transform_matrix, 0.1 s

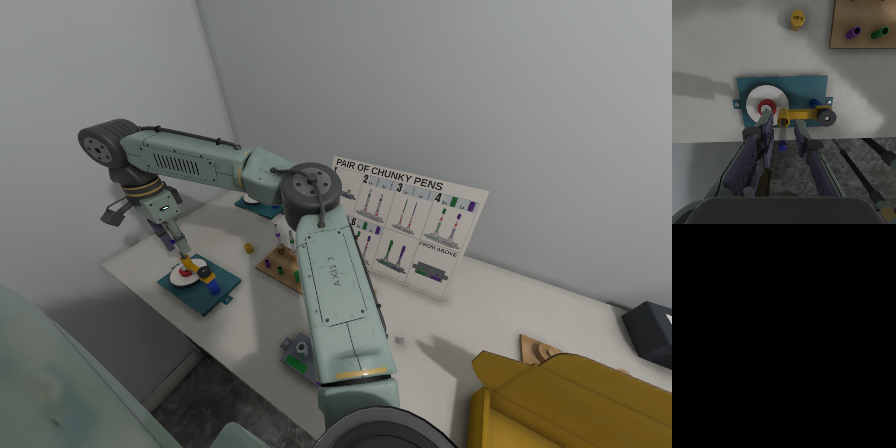R 388 567 955, -1 -1 -100, -4 -100 1, 26. Base. Camera 231 41 1344, 67 37 -64, 48 -88 0
matrix: 0.999 -0.042 -0.011 0.388 -0.042 -0.999 -0.012 0.567 -0.011 0.013 -1.000 0.955; gripper: 0.026
base: 0.000 0.000 0.000

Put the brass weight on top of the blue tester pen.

matrix: 0.999 -0.042 -0.009 0.388 -0.042 -0.999 -0.006 0.567 -0.009 0.007 -1.000 0.958
